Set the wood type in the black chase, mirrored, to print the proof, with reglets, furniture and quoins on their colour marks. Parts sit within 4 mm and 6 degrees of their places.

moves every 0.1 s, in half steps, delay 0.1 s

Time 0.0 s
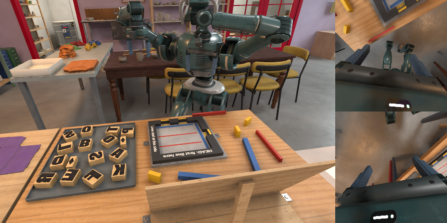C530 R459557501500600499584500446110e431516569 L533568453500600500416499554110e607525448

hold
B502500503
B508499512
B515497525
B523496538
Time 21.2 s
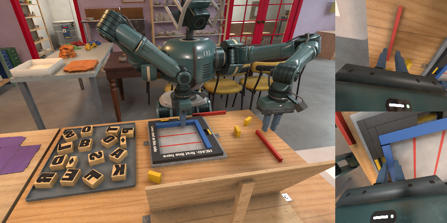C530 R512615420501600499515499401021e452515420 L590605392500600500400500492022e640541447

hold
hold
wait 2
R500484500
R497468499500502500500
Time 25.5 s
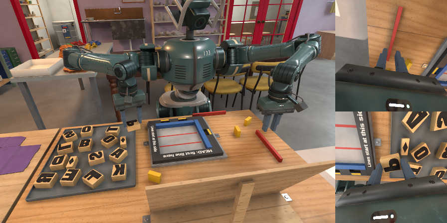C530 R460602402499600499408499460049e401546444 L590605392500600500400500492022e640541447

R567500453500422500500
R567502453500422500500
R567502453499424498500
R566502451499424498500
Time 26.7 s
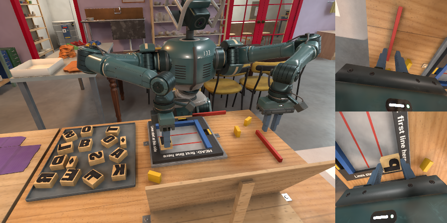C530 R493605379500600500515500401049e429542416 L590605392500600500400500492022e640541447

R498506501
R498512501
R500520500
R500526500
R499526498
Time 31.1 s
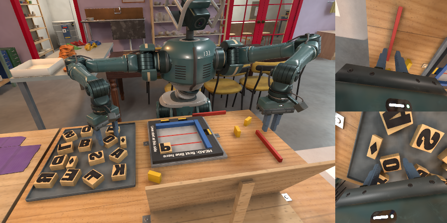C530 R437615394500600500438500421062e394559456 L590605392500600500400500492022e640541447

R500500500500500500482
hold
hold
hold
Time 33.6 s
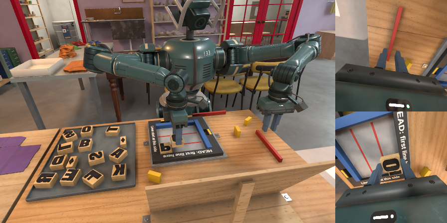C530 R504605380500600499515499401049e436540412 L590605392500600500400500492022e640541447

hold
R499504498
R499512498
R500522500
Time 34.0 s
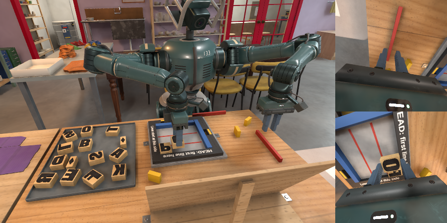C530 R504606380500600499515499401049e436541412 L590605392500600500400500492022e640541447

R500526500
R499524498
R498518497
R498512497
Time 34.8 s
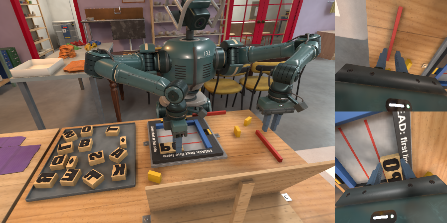C530 R503612379500600499515499401049e436544411 L590605392500600500400500492022e640541447

hold
hold
hold
hold
R498484501
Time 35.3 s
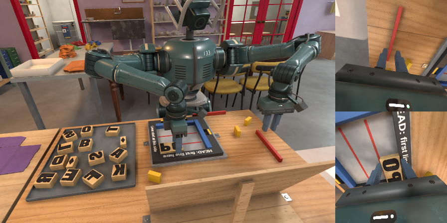C530 R503612379500600499515499401052e436544411 L590605392500600500400500492022e640541447

R495468503500504500500
R473456513500520500500
R446454527501540502510
R423468537501556502500e432480550
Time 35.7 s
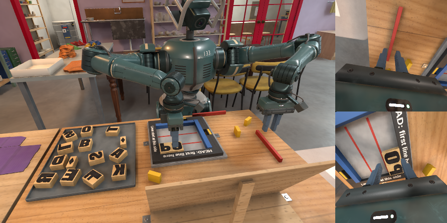C530 R499605381500600499504499400052e434541413 L590605392500600501400500492022e640541447

R412486542500566500500e422492559
R406496543500570500500e417506567
R406498543500570500500e422514571
R407500545501568502500
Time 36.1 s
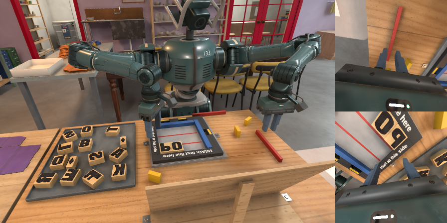C530 R480602390500600499456499410062e417540426 L590605392500600500400500492022e640541447

R407500545503570501500
R406500543503570501500
R406500543501570502500
R408500542499570503500
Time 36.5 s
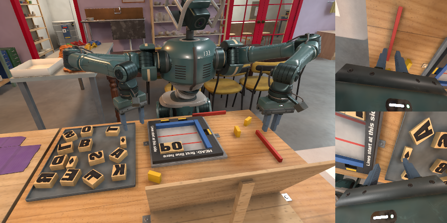C530 R462602399500600499421500439062e401547443 L590605392500600501400500492022e640541447

R410502541498568501500
R415508538500562500500
R427516532501552502500
R453522519501534502500
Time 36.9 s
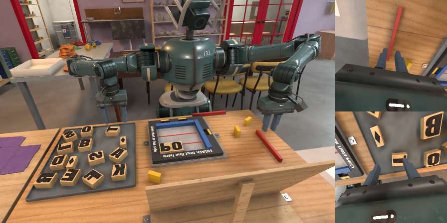C530 R441603409500600499400500490062e392560463 L590605392500600500400500492022e640541447

R477522508501516502500
R492512503501506502500
hold
R500500500
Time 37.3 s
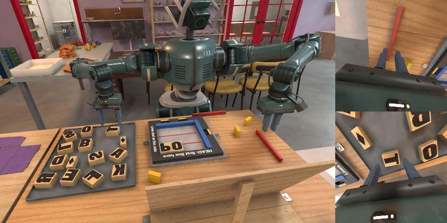C530 R436607411499600500400499502062e391566470 L590605392500600500400500492022e640541447

hold
R500502500
R500512500
R500524500
R500530500
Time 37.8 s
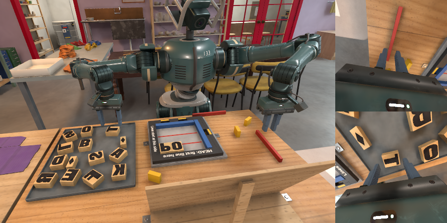C530 R436608411499600499400499502062e391566470 L590605392500600500400500492022e640541447

R499530498
R500524500
R500514500500500500482
R500506500
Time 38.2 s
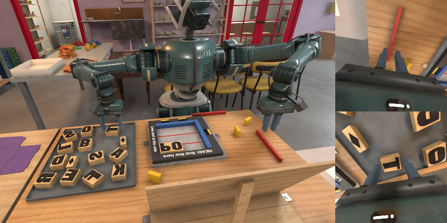C530 R436615411499600500400499502061e391566471 L590605392500600500400500492022e640541447

hold
hold
R500498500
R500486500500500500493
R502468499500498500500
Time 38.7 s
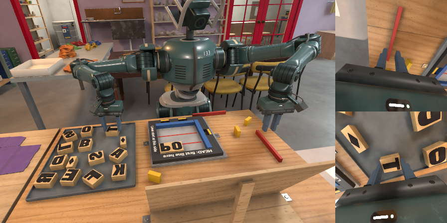C530 R436615411499600500400499502049e391566471 L590605392500600500400500492022e640541447

R517446493500488500500
R538434484500476500500
R565448476500458500500
R585472469500446500500e525434416
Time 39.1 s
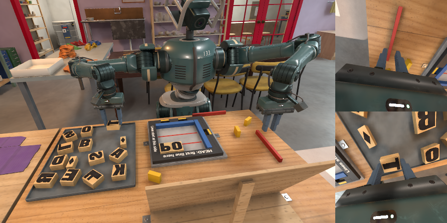C530 R440604409499600499400499493049e392562466 L590605392500600500400500492022e640541447

R595490466500440500500e537424411
R597496464500438500500e545434410
R598502463501438497500e555446410
R598504463501438497500e562452416
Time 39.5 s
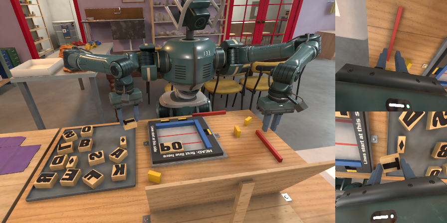C530 R460600402498600499413498451049e400547446 L590605392500600500400500492022e640541447

R598502463499436498500
R600500462499436498500
R600500462499438498500
R598500463499438498500
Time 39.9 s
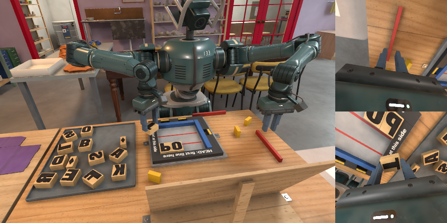C530 R481600394499600499445499416049e415539428 L590605392500600500400500492022e640541447

R597502462499438498500
R595504463499438498500e587496447
R588508466499444498500
R577514471499452498500
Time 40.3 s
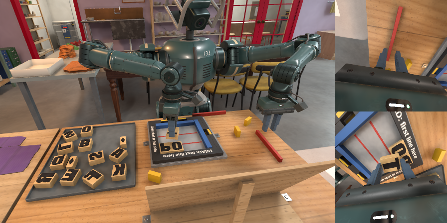C530 R503601386500600499489499401049e434537414 L590605392500600500400500492022e640541447

R550520481500468500500
R525520491500484500500
R507512496
hold
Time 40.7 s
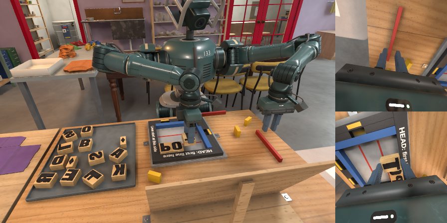C530 R515604382500600499515499401049e445539409 L590605392500600500400500492022e640541447

hold
R500500500
hold
R500506500
R501512502
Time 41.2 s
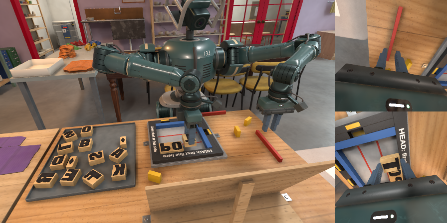C530 R515605382500600499515499401049e445540409 L590605392500600500400500492022e640541447

R501520502
R500526500
R496526498
R495520496
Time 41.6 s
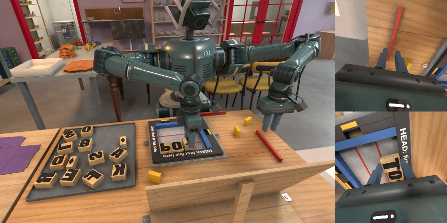C530 R515610382500600499515499401049e446542408 L590605392500600500400500492022e640541447

R496512498
R499508498499500498510
R499504498499500498503
hold
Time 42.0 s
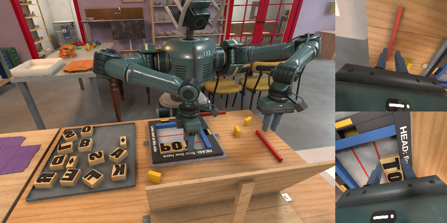C530 R514613381500600499515499401054e445543408 L590605392500600500400500492022e640541447

hold
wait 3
R500486500
R496470501500502500500
R472456497500514500500
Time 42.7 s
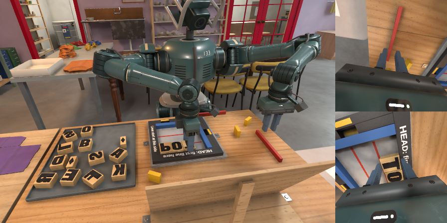C530 R514612381500600499515499401052e445543408 L590605392500600500400500492022e640541447

R445452493501526502510e459472525
R420466488501536502500
R406484488500544500500
R400496487500546500500
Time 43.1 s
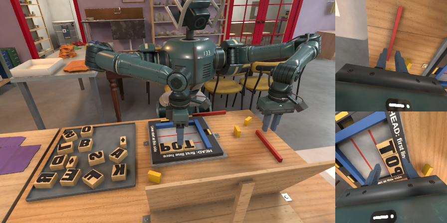C530 R503603380500600499497499400062e436538413 L590605392500600500400500492022e640541447

R400498487500546500500
R400500487501546502500
R398500488501546502500e443508545
R400500487500546500500e447508547
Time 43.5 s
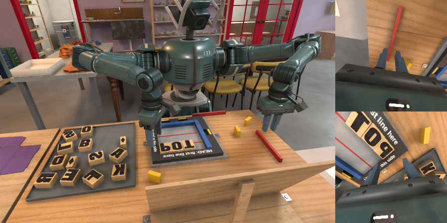C530 R481602377500600499463499407062e421541422 L590605392500600500400500492022e640541447

R401500489500546500500e452514544
R400500487500546500500e457516543
R400500487501546502500
R400500487499546503500
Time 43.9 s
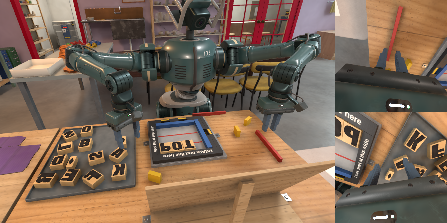C530 R459602374500600499433500426062e410543432 L590605392500600500400500492022e640541447

R400502487498546501500
R410510488500540500500
R426518489501534502500
R453522495501522502500
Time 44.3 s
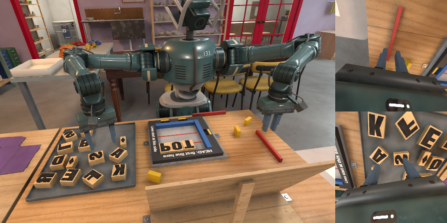C530 R438603372500600499412500452062e403548439 L590605392500600500400500492022e640541447

R477522498500510500500
hold
R499504498
R502500499498500501500
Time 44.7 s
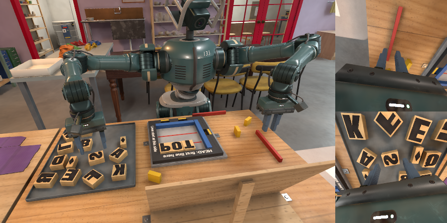C530 R431607371500600500408500462062e402550441 L590605392500600500400500492022e640541447

hold
hold
R500512500
R500524500
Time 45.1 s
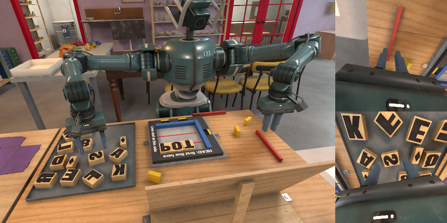C530 R431607371499600499408499462062e402550441 L590605392500600500400500492022e640541447

R500530500e502500496
R502528499
R503522501
R501514502502500499482
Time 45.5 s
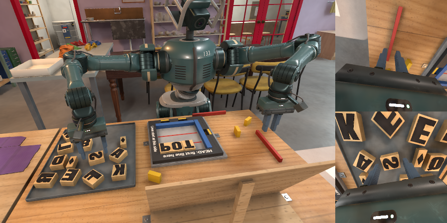C530 R431613371499600499408499462062e402550440 L590605392500600500400500492022e640541447

R500506500
R500502500500500500500
R500500500
R500498500
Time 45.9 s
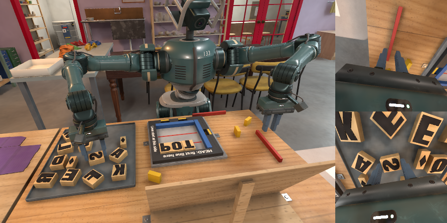C530 R431615371500600500408499462049e402551440 L590605392500600500400500492022e640541447

R500486500500500500493
R503468501500502500500
R518448502500512500500
R539436505500522500500
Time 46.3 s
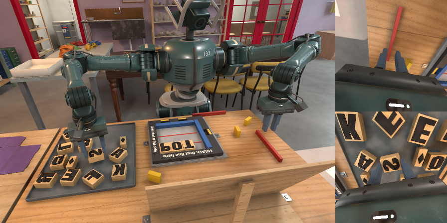C530 R432611371500600500407500462049e402550440 L590605392500600500400500492022e640541447

R569448509500536500500
R590472512500550500500
R600490513501556502500e532470464
R603498513502558499500e538468460
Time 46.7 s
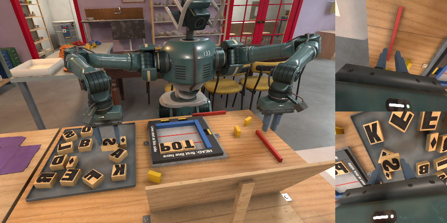C530 R448601373499600499400499493049e405546437 L590605392500600500400500492022e640541447

R603500513502558499500
R601500514502558499500
R603500513500558500500
R603500513499560498500
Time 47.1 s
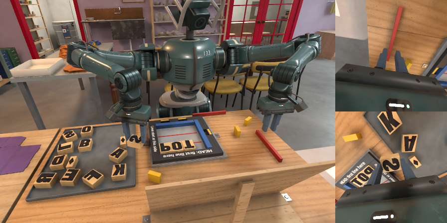C530 R470601376499600500407499536049e415540428 L590605392500600501400500492022e640541447

R601500514499560498500e563472461
R601500514500558500500
R602500512500558500500
R602500512500558500500
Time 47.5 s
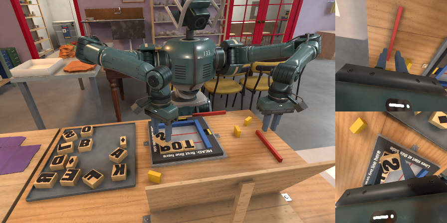C530 R493600379499600500430500572049e428534419 L590605392500600500400500492022e640541447

R600500513500558500500
R600502513500558500500
R593508513500552500500
R577516511499544498500
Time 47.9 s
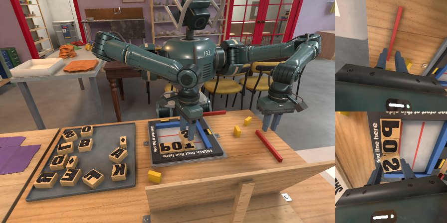C530 R513601381499600500462500593049e446530412 L590605392500600500400500492022e640541447

R549520506499530498500e548496492
R523520502500516500500
R508510502
hold
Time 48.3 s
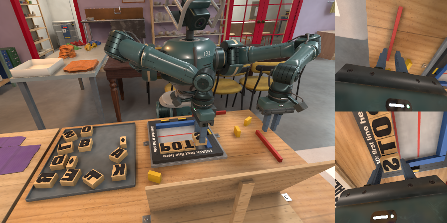C530 R525605383499600500485500599049e458529410 L590605392500600500400500492022e640541447

R500500500
hold
L500502500
R500506500499500498500 L500514500
R500512500 L500528500
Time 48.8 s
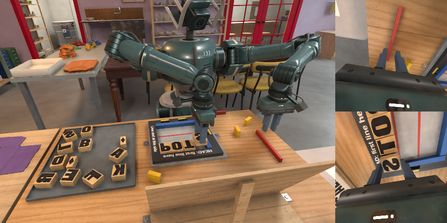C530 R525605383499600500485500599049e458529410 L590606392500600500400500492022e640541447

R499520498 L500540500
R499524498500498500500 L500546500
R501524497 L500544500
R501520497 L500534500
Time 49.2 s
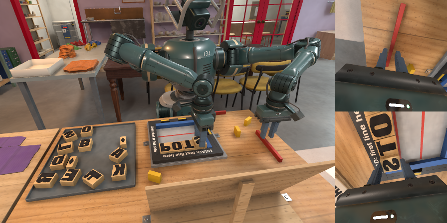C530 R525610383500600499484501599049e458531409 L590614392500600501400500492022e640544446

R501512497 L500522500
R500508500 L498514501
R500504500
L500502500
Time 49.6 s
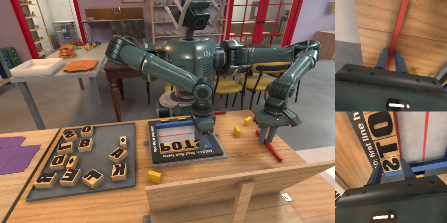C530 R525612382500600499484501599049e459533408 L589619392499600501400500492022e640547445

R500500500500500500510 L502500499500500500478
R500500500500500500503
hold
hold
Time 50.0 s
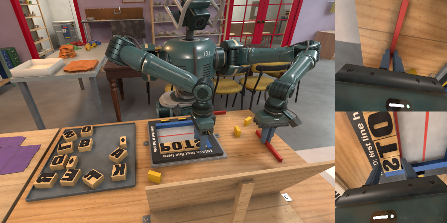C530 R525612382500600499484501599052e459533408 L590619392500600501400500492009e640547445

hold
hold
R500486500 L500484500e499488503
R496468501 L496464501500498500500e498480504
R479444502 L479440502502490499500e489470498
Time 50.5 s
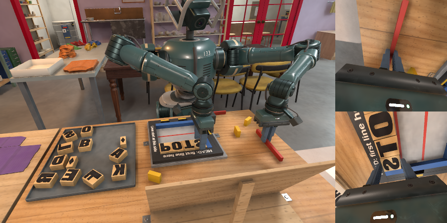C530 R525611382500600499484501599052e459532408 L590618392499600501400500492009e640546445

R460432505 L458426502502478499500e475460488
R433444508 L429440502503462501500
R411466511 L405466501503450501500
R400484512 L393486499503444501500
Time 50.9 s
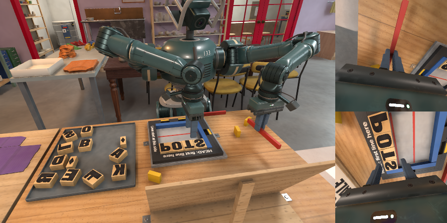C530 R516599384500600499484501599052e449527413 L581605393499600502403500476009e635538443

R398492513 L389496499501442502500e428478454
R398496513 L390500501501440502500e423480457
R398498513 L389500499502440503500e421482461
R397498511 L389500499501440504500
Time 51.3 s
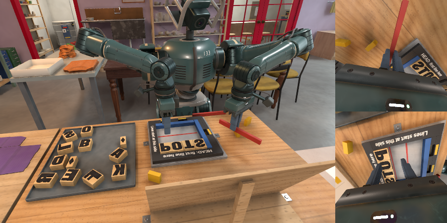C530 R491596386500600499484501599052e429528422 L554603393498600504426501433009e619534432

R398498513 L389500499499440503500
R400498512 L390500501499440503500
R400496512e433548559 L390500501501440504500
R397496511e437554561 L389500499501440504500
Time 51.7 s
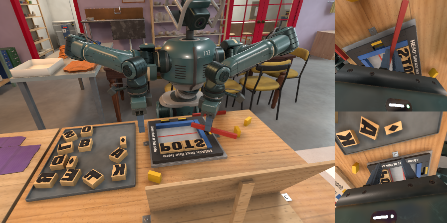C530 R469596389500600499485501599052e412534434 L530603393495600503463501407009e601531425

R398496510 L392500500499442503500
R407498509 L401506499499446503500
R420500510 L415514499499454503500e419504501
R442498507 L444520499499468503500e443506502
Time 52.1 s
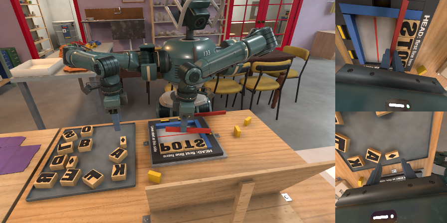C530 R447595392500600500485500599052e400545447 L508604392492600500504501400009e581531423

R465498504 L471520500499484503500
R486498500 L491514501501494502500
hold
R500500500 L500500500
